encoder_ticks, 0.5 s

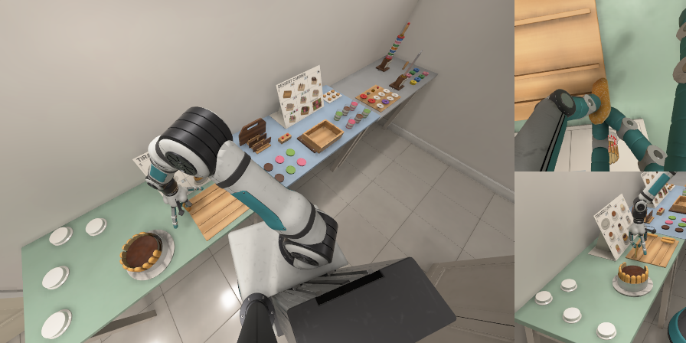R joints -48 42 101 0 36 -1, 419 405 100, 0 0 -100, 66 75 0, 9, tips 0 -13 147, 103 -33 137, 6 9 147, -7 10 147, -103 -33 137. Torso joints 756. Base. Camera 9 168 888, 51 -17 -84, -31 -95 0
1499,2531,3200,2052,2457,2041,9,0,-13,147,103,-33,137,6,9,147,-7,10,147,-103,-33,137,756,0,0,2048

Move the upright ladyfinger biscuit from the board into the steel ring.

1370,2490,3187,2045,2523,1948,0,0,-4,142,90,-29,145,2,1,142,-3,4,142,-91,-30,145,756,0,0,2048
